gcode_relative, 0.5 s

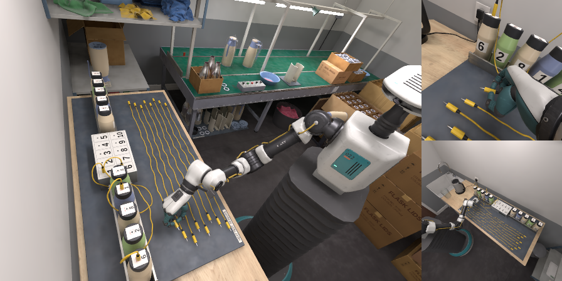R 595 -335 68, 19 30 -94, 97 -20 13, 0, tips 18 35 106, 19 56 108, 7 45 63, -10 42 56, -22 41 51. Base. Camera 874 -113 870, -62 -39 -68, -68 71 21

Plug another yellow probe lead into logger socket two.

G91 G1 X-0.2 Y-28.3 Z36.7 A-24.8 B-5.4 C16.8 S0.0
